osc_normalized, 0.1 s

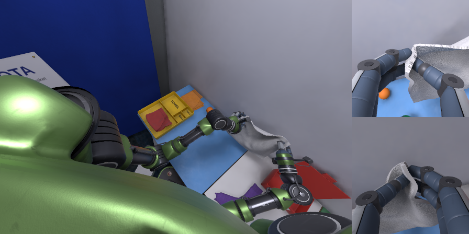R 490 -412 325, 90 -21 -37, -38 -78 -50, 0, tips 0 -8 145, 12 5 147, -12 5 148. L 547 -181 354, 83 -42 -37, -55 -74 -39, 0, tips 0 6 145, 12 -6 146, -12 -7 143. Base. Camera 93 26 933, 45 21 -87, 42 -91 0

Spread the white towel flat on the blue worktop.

[-0.016, 0.000, 0.019, -0.092, -0.004, 0.046, 1.00, 0.000, 0.000, 0.000, 0.000, 0.000, 0.000, 0.000, 0.000, 0.000, 0.000, 0.001, 0.002, -0.018, 0.006, 0.003, 1.00, 0.000, 0.000, 0.000, 0.000, 0.000, 0.000, 0.000, 0.000, 0.000, 0.000, 0.000, 0.000]
